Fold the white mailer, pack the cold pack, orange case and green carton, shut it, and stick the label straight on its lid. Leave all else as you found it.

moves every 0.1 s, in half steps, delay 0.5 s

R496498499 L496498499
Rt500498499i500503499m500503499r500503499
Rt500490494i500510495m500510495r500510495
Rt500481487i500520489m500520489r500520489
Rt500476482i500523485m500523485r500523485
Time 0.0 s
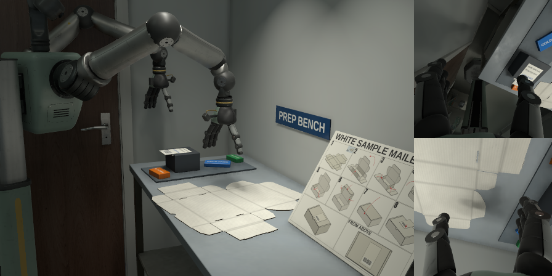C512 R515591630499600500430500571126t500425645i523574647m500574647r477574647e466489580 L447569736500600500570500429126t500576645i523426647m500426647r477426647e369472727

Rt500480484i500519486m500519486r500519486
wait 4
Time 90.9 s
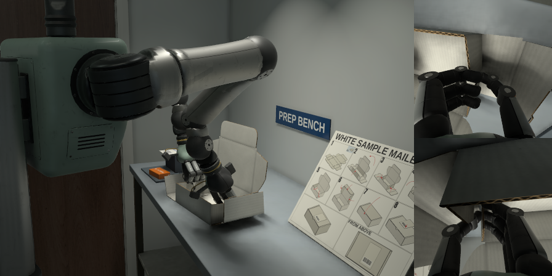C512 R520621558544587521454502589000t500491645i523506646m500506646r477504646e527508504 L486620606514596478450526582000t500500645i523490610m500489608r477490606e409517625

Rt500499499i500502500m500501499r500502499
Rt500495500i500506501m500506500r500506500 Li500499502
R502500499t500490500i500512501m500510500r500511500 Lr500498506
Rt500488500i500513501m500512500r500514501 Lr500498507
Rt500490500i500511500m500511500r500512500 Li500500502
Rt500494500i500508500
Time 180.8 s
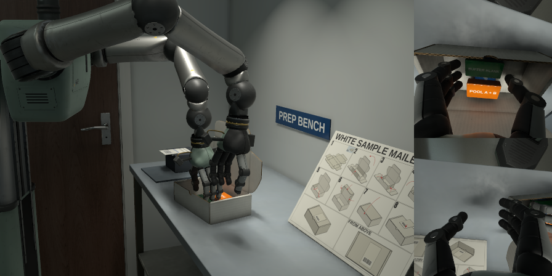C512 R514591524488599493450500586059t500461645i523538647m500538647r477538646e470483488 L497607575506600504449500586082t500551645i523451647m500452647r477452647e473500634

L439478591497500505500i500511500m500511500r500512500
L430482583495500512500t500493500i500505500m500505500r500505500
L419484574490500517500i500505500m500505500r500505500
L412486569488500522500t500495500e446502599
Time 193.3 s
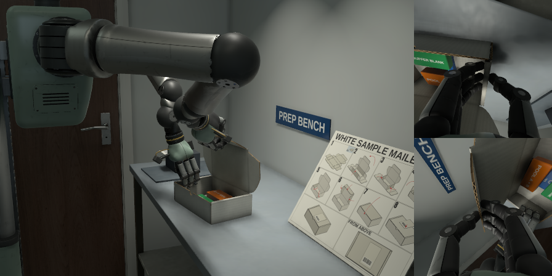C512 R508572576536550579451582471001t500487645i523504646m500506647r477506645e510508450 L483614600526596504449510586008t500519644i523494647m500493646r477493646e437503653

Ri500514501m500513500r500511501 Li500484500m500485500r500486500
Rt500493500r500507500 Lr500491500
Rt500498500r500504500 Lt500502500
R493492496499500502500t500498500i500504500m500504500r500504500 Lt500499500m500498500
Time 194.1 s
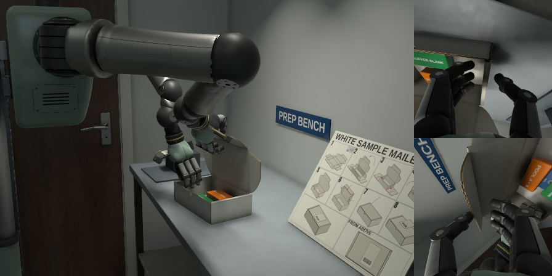C512 R508572576536550579451582471032t500473644i523522647m500523647r477522646e510508450 L483614600526596504449510586039t500531645i523475647m500475646r477475646e437503653

R517460451480498533500e481414470 L498450501
R547462432473500543500 L496426507501508498500
R562472426468502549500 L492418521505526496500
R569486430470500546500 L485422542509548495500t500502500i500498500m500498500r500497500
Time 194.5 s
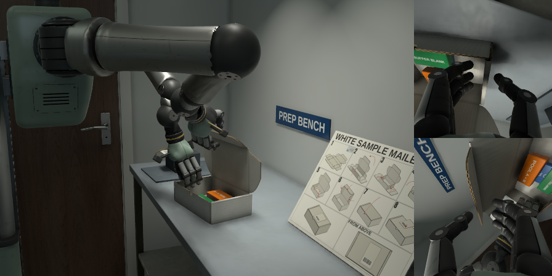C512 R504566574533554578446578469036t500472645i523526647m500526647r477525646e509501449 L483613600526596504449510586037t500529645i523474647m500474646r477475646e437502653

R575502443474500541500 L481432562510568493500
R576518453479500535500 L482440574512582490500e376472559
R570524463482500530500 L490444574511588486500m500499500e373486550
R560528470485500527500t500498500i500502500m500502500r500502500 L504450563506586484500e391498534
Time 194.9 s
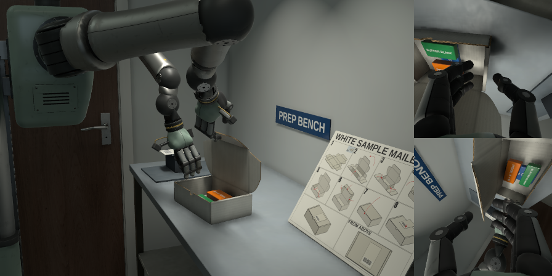C512 R512559561514573567427553457036t500472645i523526647m500526647r477526646e504486440 L483599602528596503457510590036t500528645i523474647m500474646r477475646e432492656

R549536482488500522500 L525458551499586482500e423506521
R541544492492500517500 L547464538494590479500e467506508
R539548497494500516500 L560468535491592478500e510500497
R535548498494500516500 L563470530491588478500
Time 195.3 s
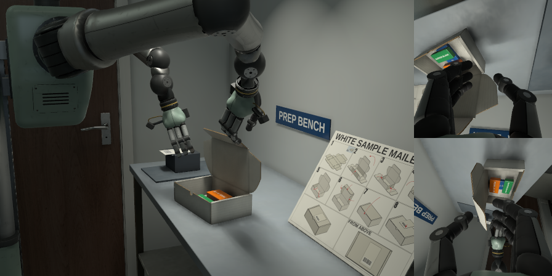C512 R527563549492584554416524451036t500472645i523526647m500526647r477526646e504484441 L480585616534594492513503599039t500530645i523472647m500473646r477472646e407486668

R521530500 L538480516494554485500
L511490503498520492500
hold
hold
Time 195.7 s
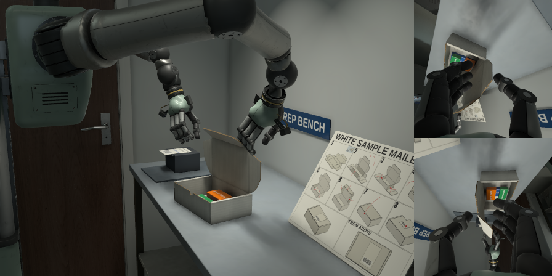C512 R537572547479585548414507450040t500470645i523528647m500528647r477528646e509487451 L489577625534588465571500570040t500530645i523472647m500472646r477472646e397487671

hold
hold
R504502499 L502502499
R503502497 L504502499501500502500
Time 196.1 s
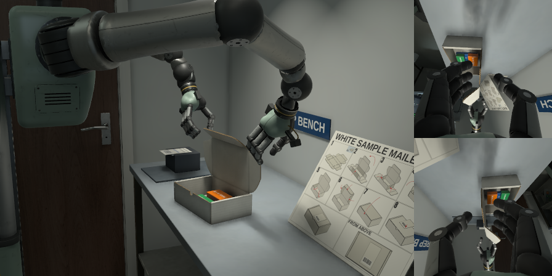C512 R540576547476585547414503449040t500470645i523528647m500528647r477528646e510488455 L494575627530584455586496551040t500530645i523472647m500472646r477472646e401486670

R501500498
L497498497
hold
hold
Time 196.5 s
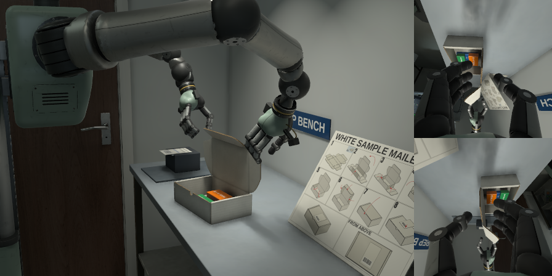C512 R540576547476585547414504450040t500470645i523528647m500528647r477528646e510488455 L494575627530584455586496551040t500530645i523472647m500472646r477472646e401486670

R491518513510498507500t500501500i500498500m500499500r500499500 L502518487490500493500t500498500i500502500m500501500r500501500
R484536525520496513500t500504500i500495500m500495500r500495500 L507534473480500487500t500495500i500505500m500505500r500504500
R485540527522496512500i500495500 L507538473480498487500t500495500i500505500
R488530524517498510500t500505500i500494500m500494500r500494500 L508530477485498490500t500494500i500506500m500505500r500505500
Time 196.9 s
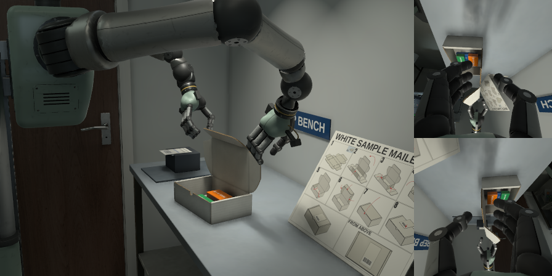C512 R540576547476585547414504449040t500470645i523528647m500528647r477528646e510489455 L495575627529585456586497551040t500530645i523472647m500472646r477472646e402486670

R488522516t500507500i500495500m500495500r500495500 L505522482492500494500t500495500i500505500m500505500r500507500
R489514512t500510500i500495500m500495500r500495500 L504516484t500495500i500505500m500505500r500509500
R491512511502500499500t500504500i500495500m500495500r500495500 L504512486499500498500t500495500i500505500m500505500r500504500
R492512509t500504500i500495500m500495500r500495500 L505512488t500495500i500505500m500505500r500504500
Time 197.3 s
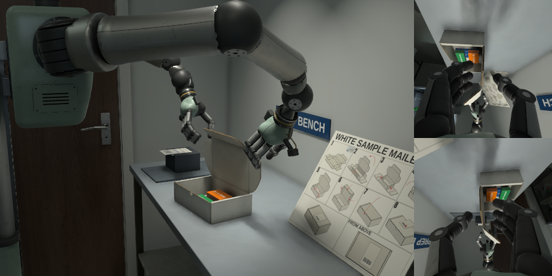C512 R538582551469577556415503448034t500473645i523524647m500524647r477524646e511496456 L496581623535577447586497552033t500526645i523476647m500476646r477474646e400493671

R495508506t500504500i500495500m500495500r500495500 Lt500495500i500505500m500505500r500504500
Ri500495500m500495500r500495500 L501500496t500495500i500505500m500505500r500504500
Rt500504500i500495500m500495500r500495500 Lt500495500i500505500m500505500r500504500
Rt500504500i500494500m500495500r500495500 Lt500495500i500505500m500505500r500504500
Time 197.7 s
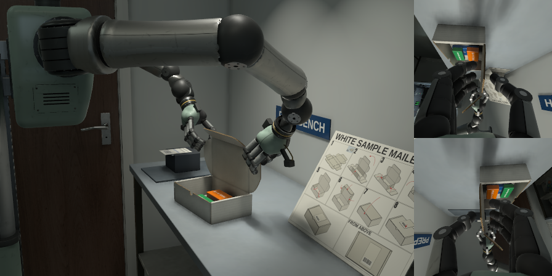C512 R536586555467574558415503448021t500480645i523519647m500519647r477519646e512500457 L498585620537574444585496552022t500521645i523481647m500481646r477482646e402496671

Rt500504500i500494500m500495500r500495500 Lt500495500i500505500m500505500r500504500
Rt500504501i500494500m500495500r500495500 Lt500495500i500505500m500505500r500504500
Rt500504501i500495500m500495500r500495500 Lt500495500i500505500m500505500r500505500
Rt500505500m500495500r500495500 Lt500495500i500505500m500505500r500505500
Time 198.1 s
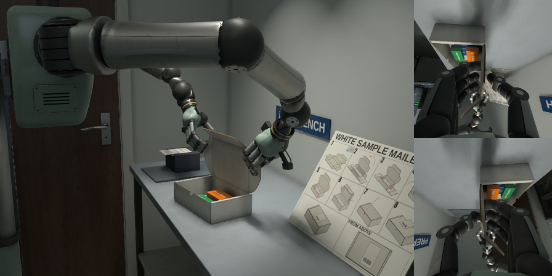C512 R536587556467574559415504448011t500484645i523513647m500513647r477513647e512501458 L499586619537574444585496552011t500516645i523487647m500487646r477486646e403497671

Rt500503498i500498499m500498499r500499499 Lt500500499i500501500m500501500r500505500
Rt500510495i500494497m500496498r500496498 L498500499t500495498i500503499m500502499r500501500
Rt500516491i500491495m500492496r500493496 Lt500488494i500506497m500506497r500504498
R498498499t500518491i500490495m500491496r500491496 Lt500481491i500510495m500509496r500507496
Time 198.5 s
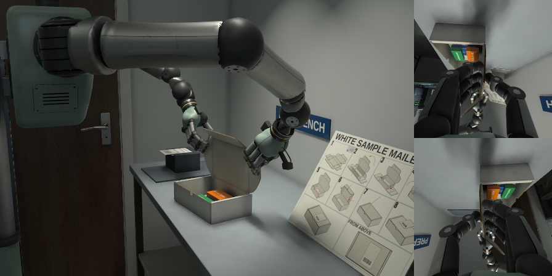C512 R536587556467574559415504448002t500488645i523507647m500507647r477507647e512501458 L498586619537574444585496552001t500511645i523492647m500492647r477491646e403497671

Ri500490495 Lt500480490i500511495m500510496r500508496
R497498497500504500500m500491496 L496498499500496500500m500510495r500508496
R488498493502518499500e491504469 L490498493498482499500
R478500490504534501500 L482500487497466497500
R473500487505542503500 L476500482497458497500r500509496e457510508
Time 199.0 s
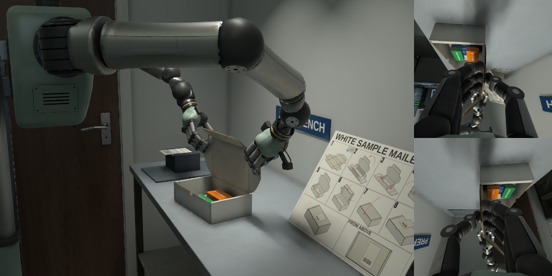C512 R536587556467574558415503448000t500490644i523505646m500505646r477505646e512501458 L498586619537574444585496552000t500509645i523494647m500493647r477493646e403497671

R473500487505542503500 L475500480497458497500e462510507
R474502491507542502500 L479502479494458495500
R474504495509542502500 L484504480494458493500
R472506496511542501500i500493497r500489495 L483506478493458492500
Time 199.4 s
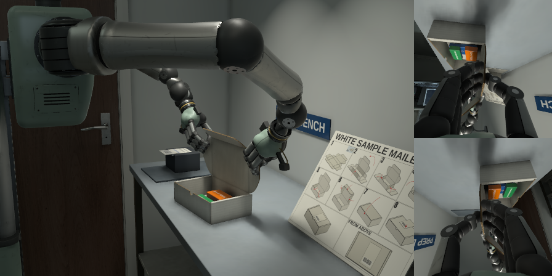C512 R534588555475573563409504460000t500490644i523505646m500505646r477506646e510502450 L497586618545573448578496563000t500509645i523494647m500494646r477493646e397499672

R470506496513540500500 L484508473493458490500i500508496m500510496
R470508498515540502500 L486510473492460488500
R471508502515540502500 L488510472492460488500
R473508506518540503500 L492510471490462486500
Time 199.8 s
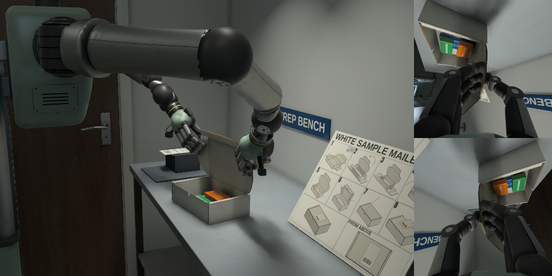C512 R529588553495570571401503490000t500490644i523504645m500505646r477507646e504507437 L493587614561570463555496584000t500509645i523495646m500494646r477492646e389502673

R475508507520538503500 L494510473489462484500e531550491
R476508509520538505500 L496512472489462484500e542558488
R476508509520538505500 L498510471489462484500
R478508511520534503500e501544516 L499510475489464484500e545602468
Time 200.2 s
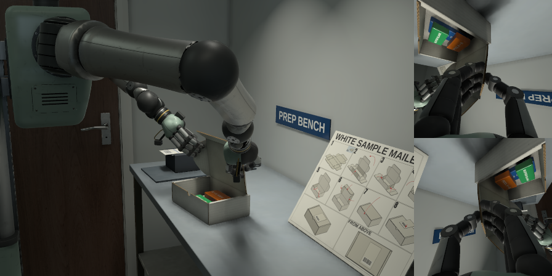C512 R524589552518563575402502521000t500490644i523503645m500505646r477507646e498513429 L490588610575563481526498597000t500509645i523495646m500494646r477492646e386508673

R481506512520532503500 L500508477489468484500e538622453
R481506512519532501500 L500510479491468482500e536638437
R479508512521530500500 L500512477490468480500t500483491r500511495e526648417
R479510508522526496500 L496514478494472479500e494644408
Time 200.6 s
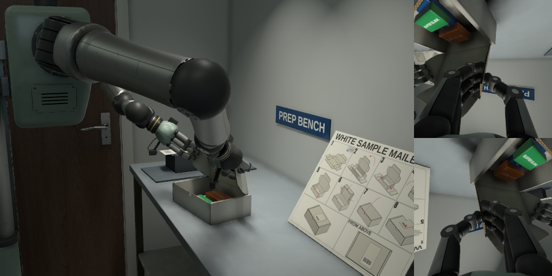C512 R519591553538554575413495549000t500490644i523504646m500505646r477506646e496521427 L489589605584554500497505600000t500508645i523494646m500493647r477492646e393520671

R481514506522518489500 L493518483502480479500e456622413
R482516503521512486500 L490520488506484477500e438598424
R484518501520510482500 L489522491509488474500e441574432
R482526497519504474500 L485530492516496470500e442554444
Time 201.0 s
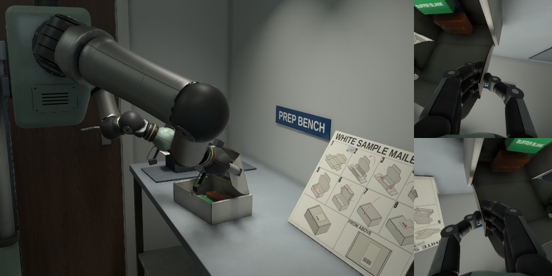C512 R516592555555545570427486567000t500490644i523504646m500505646r477506647e495532433 L489590601588545516475515596000t500508644i523494646m500493647r477492647e400547659

R483530492515498466500m500490495r500488494 L483534490521502471500e446536457
R490518493507492473500 L488524493515502481500e467520474
R496504495498492486500t500512495i500495498m500493497r500491496
R499498498496494495500t500503498i500498499m500498499r500498499
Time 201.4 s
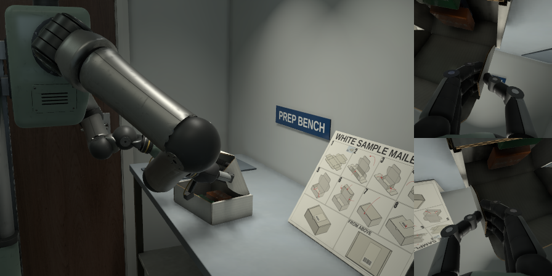C512 R513595554566530569434481572000t500490644i523504646m500505646r477507647e491547440 L487593599591530528466518592000t500508644i523494646m500493647r477492647e389569642

Rt500499500i500501500m500501500r500501500
Lt500484492m500512494r500513494
Ri500501500m500501500r500501500
Rt500499500i500501500m500501500r500501500
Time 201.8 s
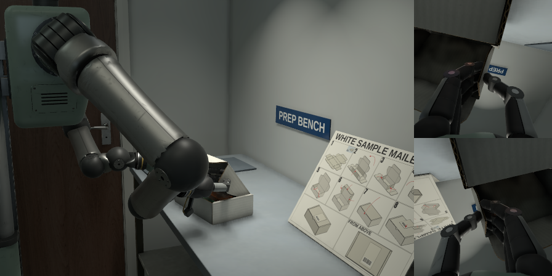C512 R511599553567515572428490569000t500490644i523505646m500505646r477507647e487553441 L485597598594514530469514594000t500508644i523494646m500493647r477491647e381573637

Rt500497500i500504500m500503500r500503500
R498498501t500492500i500510500m500509500r500508500
Rt500487500i500513500m500512500r500511500
Rt500486500i500512500m500511500r500510500
Rt500493500
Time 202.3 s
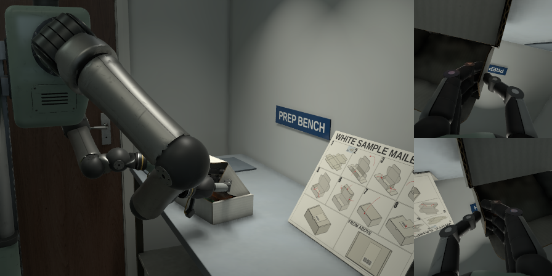C512 R511599553567515573427490568002t500488644i523506646m500507647r477509647e488553441 L485597597594514530468514594000t500508644i523494646m500493647r477492647e381573637

Rt500499500
R493498496498500501500t500503500
R467492478498498499500
R450484458496494499500t500499500i500504500m500504500r500504500
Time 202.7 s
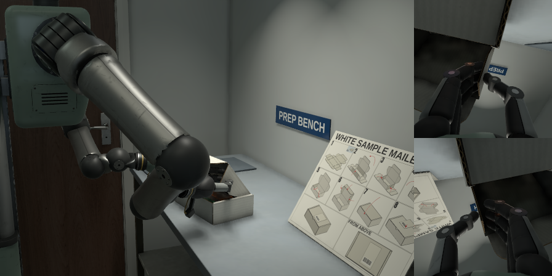C512 R511599553567515573427490568019t500479645i523516646m500516647r477517647e488553441 L485597597594514530469514594000t500508644i523494646m500493647r477492647e381573637

R479474435488484503500t500494500i500507500m500507500r500507500
R514466425483474507500t500491500i500510500m500510500r500510500
R531460435480468510500t500491500i500509500m500509500r500509500
R533462449477464515500
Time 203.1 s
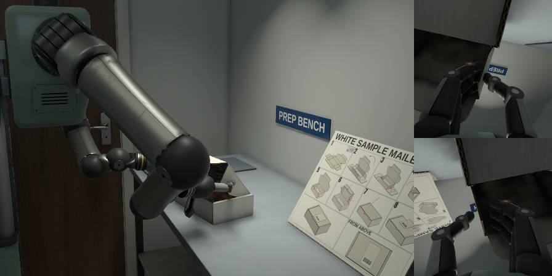C512 R510598552566515573427491568027t500475645i523521646m500521647r477521647e487553439 L485597597594514530469514594000t500508644i523494646m500493647r477491647e381573637

R528464467473460516500t500499500i500501500m500501500r500501500
R518468491470458517500t500497500i500502500m500503500r500502500
R517470508468456520500t500494500i500505500m500506500r500505500
R520470513466452520500t500490500i500509500m500509500r500509500
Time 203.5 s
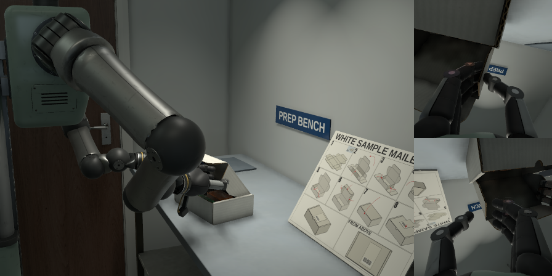C512 R507593538555524580419494558040t500470645i523529646m500528647r477529647e485530419 L485597597594514530469514594000t500508644i523494646m500493647r477491647e381573637

R522468517461446522500t500489500i500511500m500510500r500511500 Lt500485493i500508497r500514493
R523462522457440525500i500508500
R524460533454436528500e615448631
R516462547454436528500e620444669
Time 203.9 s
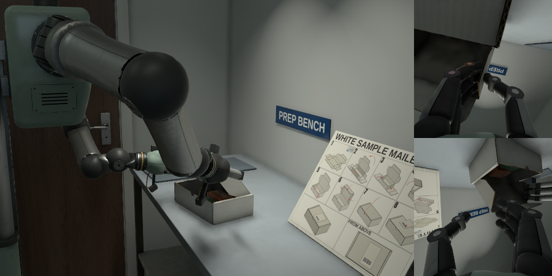C512 R512586534526545585406492533049t500466645i523533646m500533647r477533647e480512409 L485597597594514530468514594000t500508644i523494646m500493647r477491647e381573637

R497470570459444524500e603452689
R477482586466454520500e572464696
R463492596473460514500e548472692
R458502600477466513500e526480690
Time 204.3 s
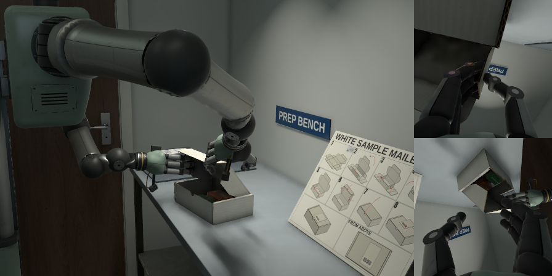C512 R515580537484568572402479497069t500456645i523543646m500543647r477543647e497504426 L485597597594514530468514594000t500508644i523494647m500493647r477492646e381573637

R458506598481472512500
R458510591482474511500
R463526567484480511500
R471544542488486510500
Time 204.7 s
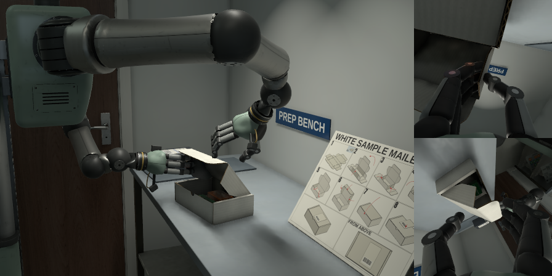C512 R514576551448577538415458469071t500455645i523544646m500543647r477544647e513496465 L485597597594514530468514594000t500508644i523494647m500493647r477492646e381574637

R479546514495492504500
R489532499501498496500
R496514493
R496506493
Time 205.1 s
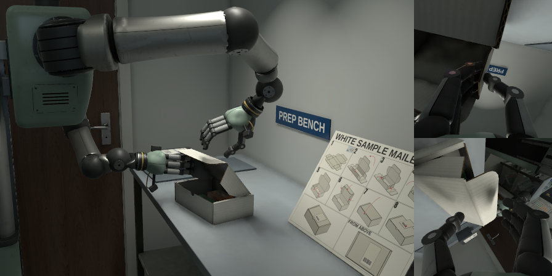C512 R505577571436575515427445458071t500455645i523544646m500543647r477544647e511494502 L485598597594514530469514594000t500508644i523494647m500493647r477491646e381573637

hold
hold
L498500501504504501500
L497502503509508502500t500489495i500506497m500509496r500511495e486488517
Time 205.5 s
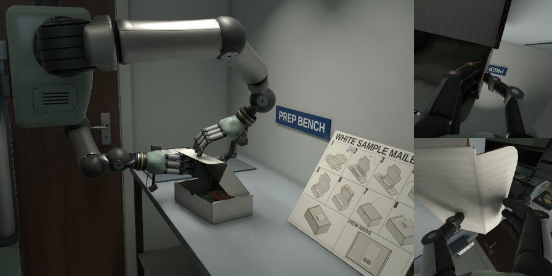C512 R502585575434575509430443457071t500455645i523544646m500543647r477544647e509498508 L484598598594514529469514594000t500508644i523495647m500493647r477491646e381573637

L497502503506508500500t500496499i500502499m500503499r500504499
Lt500501500i500499500m500499500r500499500
L499500498
Rt500500501 Lt500501500i500499500m500499500
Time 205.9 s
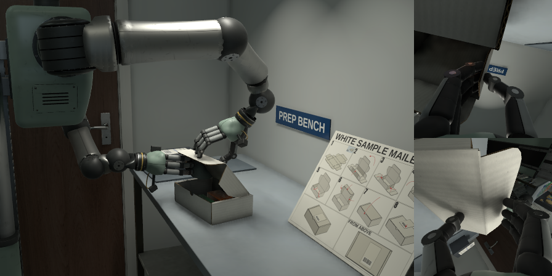C512 R502586574435575509429444457071t500455645i523544646m500543647r477544647e510498507 L485598598595514529469513594000t500508644i523494647m500493647r477492646e381573637

Lt500501500i500499500r500500499
Lt500503500i500497500m500497500r500498500
Lt500507500i500492500m500493500r500493500
Lt500512500i500488500m500490500r500490500
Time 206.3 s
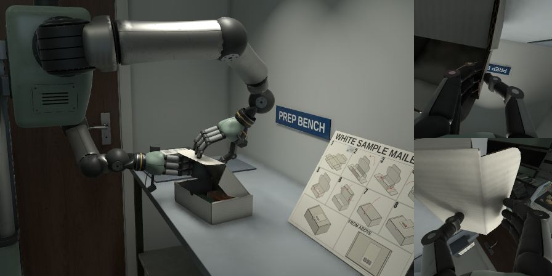C512 R501586574435575509429444457072t500454645i523544646m500543647r477544647e510498507 L484598598596513526473509596000t500509645i523494647m500492647r477490647e379572639

Lt500511500i500488500m500490500r500490500
Lt500507500i500492500r500495500
hold
L495498497
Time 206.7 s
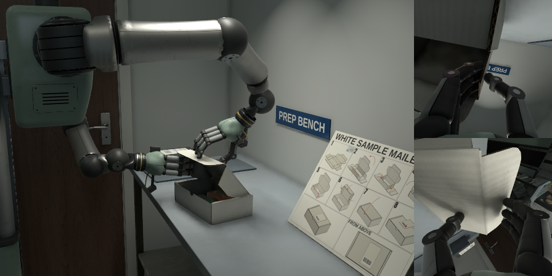C512 R502586574434575509429444457071t500454645i523544646m500543647r477544647e510498507 L484598598596513526473509596006t500513645i523490647m500489647r477487646e379572639

L483494490502502501500e480504495
Rt500500499 L468492484505504503500e460504493
L461492482507506504500e453500495
L459490487509510508500t500501500i500499500m500498500r500498500e448486509
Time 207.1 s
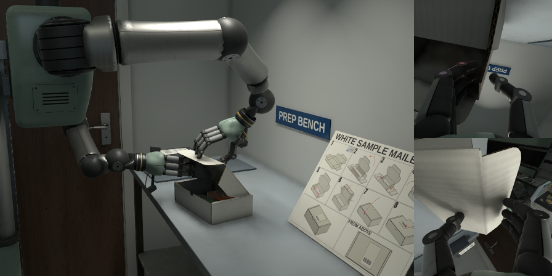C512 R502586574434575509429444457071t500454645i523544646m500543647r477544647e510498507 L484598598596513526473509596025t500522645i523480647m500480647r477479646e379572639

L458486519511522518500t500505500i500495500m500495500r500495500e435440556
L458482550517534528500t500508500i500492500m500492500r500492500e425384601
R498500499 L464480563521540536500t500511500i500489500m500490500r500490500e437346612
R498500499502500499500 L480484554519542536500t500512500i500489500m500489500r500489500e465336602
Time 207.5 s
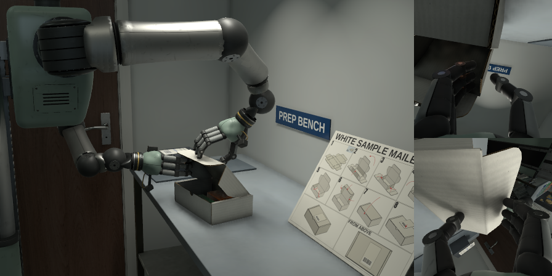C512 R502586574434575509430444457072t500454645i523544646m500543647r477544647e510498507 L480597596596514524475507597026t500523645i523479647m500479647r477479646e371572638

R497500497 L494486543518544534500t500510500i500490500m500490500r500490500
R498500494501500498500 L501488539518544534500t500501500i500501500m500500499r500501500
R498502494t500501501 L510492535518542534500t500501500i500500499m500500499r500499500
R498502494501500498500 L519496530518542532500t500503500i500497500m500497500r500497500
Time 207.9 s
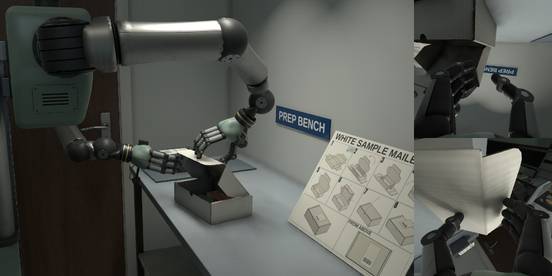C512 R501586574434575509430443457072t500454644i523544646m500543647r477544647e510498507 L470594603595531505497492600040t500529645i523472647m500472647r477472647e357551655

R496500495501500498500 L525498528515542531500t500507500i500492500m500492500r500492500
R496502495501500498500i500499501 L527496530516544533500t500510500i500489500m500490500r500490500
R496502495503500497500i500499500 L531494528516548535500t500512500i500489500m500489500r500489500
R494502495i500498500 L535494527518550539500t500513500i500488500m500488500r500488500
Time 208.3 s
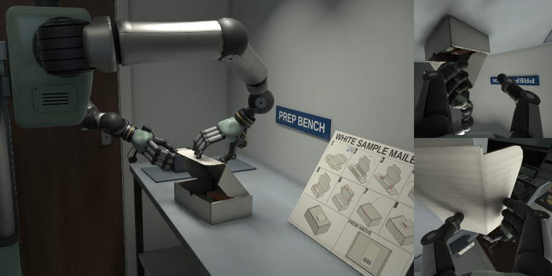C512 R501586574435576510429445457072t500454644i523545646m500543647r477544647e510498506 L470593611584552485527482595053t500536645i523466647m500466647r477466647e356522668

R496502495501500498500 L541496526521554538500t500513500i500488500m500488500r500488500
R497504497503500497500 L551498525529568535500t500513500i500488500m500488500r500488500
R494504495503500495500 L557502517534582530500t500513500i500489500m500488500r500489500e699490475
R494504495503500495500 L561506501537590514500r500492500e683448470
